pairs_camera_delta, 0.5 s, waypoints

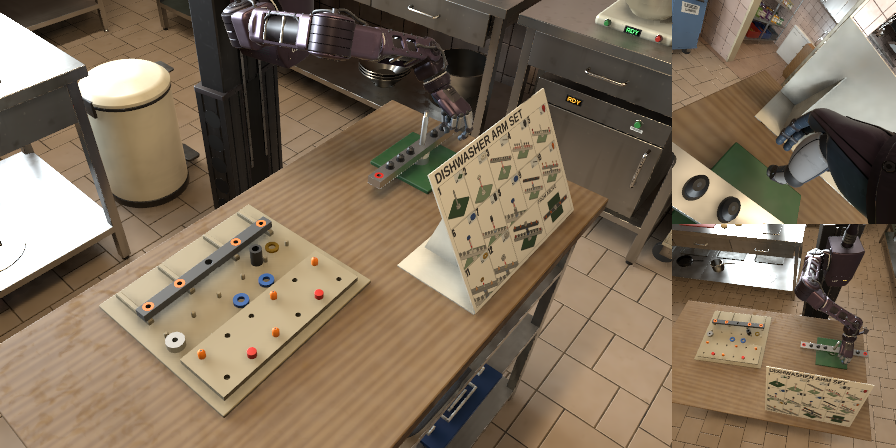R 287 -223 1433, 3 76 65, 76 40 -51, 28, tips 12 19 104, 20 60 106, 5 60 105, -8 33 55, -18 33 50. Base. Camera 913, 1 -73 -68

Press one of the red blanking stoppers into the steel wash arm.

position x=-61 y=+131 z=-138 rotation rx=+0.4 ry=+2.9 rz=+3.2 grip=-1 thumb thumb_x=+0 thumb_y=-1 thumb_z=+0 middle middle_x=+0 middle_y=+1 middle_z=+0 ring ring_x=+0 ring_y=+0 ring_z=+0 little little_x=+0 little_y=+0 little_z=+0 | base forward=+0 left=+0 turn_left=+0.0
